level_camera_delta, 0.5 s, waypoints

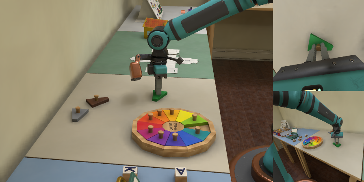R 89 603 1364, 0 100 0, 14 0 -99, 16. Camera 632, 0 41 91, 100 0 0

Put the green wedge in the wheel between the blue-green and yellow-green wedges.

R516436459501519499484
